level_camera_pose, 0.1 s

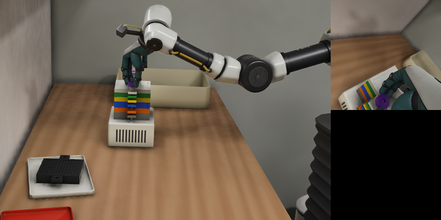R -78 415 1597, 0 100 0, -51 0 86, 24, tips 15 27 124, 24 66 125, 7 66 125, -10 40 66, -21 39 59. Base. Camera 623, 1 30 95, 100 -5 0
R481604649500600500449500586024t500500500i500500500m500500500r500500500l500500500 B500500500

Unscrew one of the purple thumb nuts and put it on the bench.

R481604649500600500421500561022t500503501i500501500m500501500
